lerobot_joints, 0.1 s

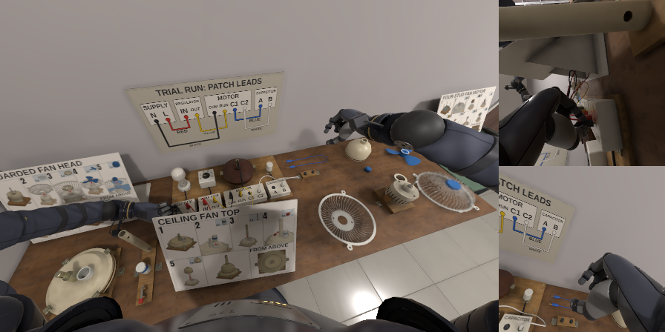R joints 74 75 -70 126 50 -52 66, 537 -250 373, 30 26 -92, 95 -1 31, 14, tips 15 26 125, 15 68 126, 7 43 74, -10 40 66, -21 40 59. L joints 60 66 -115 75 5 61 -22, 435 312 71, 63 -55 -55, 57 81 -15, 0, tips 12 -40 122, 16 -59 126, 7 -45 63, -10 -43 56, -21 -42 51. Torso joints 805. Base. Head 0 50. Camera 125 0 712, 65 0 -76, 0 -100 0
{"right_j1.pos": 73.7, "right_j2.pos": 75.1, "right_j3.pos": -69.8, "right_j4.pos": 126.3, "right_j5.pos": 50.3, "right_j6.pos": -52.3, "right_j7.pos": 65.6, "right_grip.pos": 15, "right_thumb_x.pos": 15.0, "right_thumb_y.pos": 26.1, "right_thumb_z.pos": 124.8, "right_index_x.pos": 15.3, "right_index_y.pos": 67.7, "right_index_z.pos": 125.9, "right_middle_x.pos": 6.7, "right_middle_y.pos": 43.2, "right_middle_z.pos": 74.2, "right_ring_x.pos": -9.9, "right_ring_y.pos": 40.1, "right_ring_z.pos": 65.8, "right_little_x.pos": -21.2, "right_little_y.pos": 39.6, "right_little_z.pos": 59.4, "left_j1.pos": 60.1, "left_j2.pos": 66.2, "left_j3.pos": -115.0, "left_j4.pos": 75.5, "left_j5.pos": 5.4, "left_j6.pos": 60.7, "left_j7.pos": -22.2, "left_grip.pos": 0, "left_thumb_x.pos": 11.8, "left_thumb_y.pos": -40.2, "left_thumb_z.pos": 122.2, "left_index_x.pos": 15.6, "left_index_y.pos": -59.3, "left_index_z.pos": 125.7, "left_middle_x.pos": 6.9, "left_middle_y.pos": -45.2, "left_middle_z.pos": 62.5, "left_ring_x.pos": -9.7, "left_ring_y.pos": -42.7, "left_ring_z.pos": 56.0, "left_little_x.pos": -21.5, "left_little_y.pos": -41.6, "left_little_z.pos": 50.7, "t1.pos": 804.6, "forward.pos": 0.0, "left.pos": 0.0, "turn_left.pos": 0.0, "pan.pos": 0.1, "tilt.pos": 49.9}

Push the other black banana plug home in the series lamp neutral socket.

{"right_j1.pos": 73.8, "right_j2.pos": 74.7, "right_j3.pos": -69.9, "right_j4.pos": 125.9, "right_j5.pos": 50.3, "right_j6.pos": -52.5, "right_j7.pos": 65.4, "right_grip.pos": 15, "right_thumb_x.pos": 14.9, "right_thumb_y.pos": 26.2, "right_thumb_z.pos": 124.8, "right_index_x.pos": 15.6, "right_index_y.pos": 67.6, "right_index_z.pos": 125.8, "right_middle_x.pos": 6.6, "right_middle_y.pos": 43.3, "right_middle_z.pos": 74.4, "right_ring_x.pos": -9.9, "right_ring_y.pos": 40.0, "right_ring_z.pos": 65.8, "right_little_x.pos": -21.3, "right_little_y.pos": 39.6, "right_little_z.pos": 58.7, "left_j1.pos": 59.3, "left_j2.pos": 65.1, "left_j3.pos": -114.9, "left_j4.pos": 73.6, "left_j5.pos": 5.9, "left_j6.pos": 61.5, "left_j7.pos": -22.3, "left_grip.pos": 0, "left_thumb_x.pos": 20.3, "left_thumb_y.pos": -72.0, "left_thumb_z.pos": 104.7, "left_index_x.pos": 23.9, "left_index_y.pos": -20.3, "left_index_z.pos": 103.2, "left_middle_x.pos": 6.8, "left_middle_y.pos": -44.7, "left_middle_z.pos": 62.9, "left_ring_x.pos": -9.8, "left_ring_y.pos": -42.0, "left_ring_z.pos": 56.3, "left_little_x.pos": -21.4, "left_little_y.pos": -41.3, "left_little_z.pos": 51.2, "t1.pos": 804.1, "forward.pos": 0.1, "left.pos": 0.0, "turn_left.pos": 0.0, "pan.pos": 0.1, "tilt.pos": 49.8}
